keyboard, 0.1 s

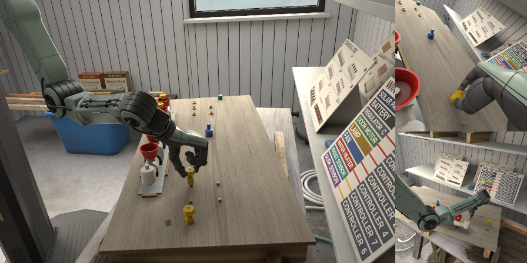R -54 483 735, 1 100 0, 87 -1 50, 9, tips 20 36 148, 22 75 150, 8 53 82, -14 48 73. Base. Camera 1264, -3 44 90, 100 7 0

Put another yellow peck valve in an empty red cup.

> a3 r16 w6 x9 middle 0 0 -1 ring 0 0 -1
